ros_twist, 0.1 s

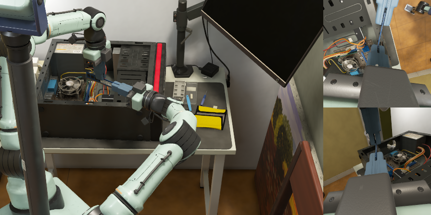R 406 254 282, -26 97 0, 97 26 0, 2. L 390 315 306, 0 -5 -100, -97 -25 1, 2. Camera -447 -811 1411, 53 52 -67, 71 -71 1

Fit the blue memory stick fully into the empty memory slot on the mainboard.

right_twist: {linear: {x: 0.000, y: 0.000, z: 0.000}, angular: {x: 0.00, y: 0.00, z: 0.00}}
right_gripper: {position: 0.025}
left_twist: {linear: {x: 0.000, y: 0.000, z: 0.000}, angular: {x: 0.00, y: 0.00, z: 0.00}}
left_gripper: {position: 0.000}
